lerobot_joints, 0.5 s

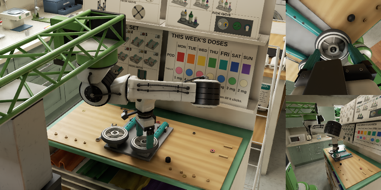R joints 77 93 -117 136 -108 70 -78, 564 -72 97, 0 0 -100, -64 -77 0, 94. Torso joints 505. Base. Camera -693 -661 1059, 80 38 -47, 43 -90 1
{"j1.pos": 76.6, "j2.pos": 92.8, "j3.pos": -117.1, "j4.pos": 136.1, "j5.pos": -108.3, "j6.pos": 69.6, "j7.pos": -77.8, "grip.pos": 100, "t1.pos": 505.1, "forward.pos": 0.0, "left.pos": 0.0, "turn_left.pos": 0.0}

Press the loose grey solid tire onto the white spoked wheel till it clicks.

{"j1.pos": 79.9, "j2.pos": 96.8, "j3.pos": -113.7, "j4.pos": 134.4, "j5.pos": -102.1, "j6.pos": 68.6, "j7.pos": -82.0, "grip.pos": 57, "t1.pos": 504.4, "forward.pos": 0.1, "left.pos": 0.0, "turn_left.pos": 0.0}
